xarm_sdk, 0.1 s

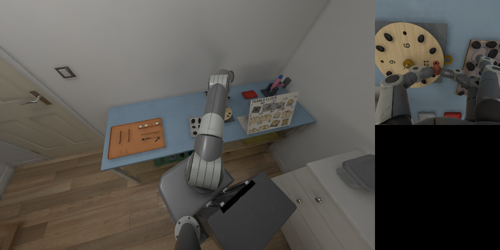R 506 -581 80, 0 0 -100, 93 -37 0, 14, tips 0 -21 158, 30 95 176, 0 16 160, -30 96 176. Base. Head -34 57. Camera -2 117 939, 46 -31 -83, -56 -83 0
arm.set_servo_cartesian([506.4, -581.5, 79.9, 179.8, -0.1, 68.1])
arm.set_gripper_position(77)
arm.move_thumb(0.0, -21.1, 158.2)
arm.move_index(30.3, 95.4, 176.0)
arm.move_middle(0.0, 16.0, 160.0)
arm.move_ring(-30.3, 95.8, 175.9)
base.move(0.0, 0.0, 0.0)
head.move(-33.9, 56.6)

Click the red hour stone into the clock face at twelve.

arm.set_servo_cartesian([505.7, -581.1, 73.7, 179.7, 0.0, 68.1])
arm.set_gripper_position(0)
arm.move_thumb(0.0, -15.3, 155.2)
arm.move_index(30.3, 95.6, 176.0)
arm.move_middle(0.0, 8.0, 155.9)
arm.move_ring(-30.3, 95.4, 176.1)
head.move(-33.8, 56.6)
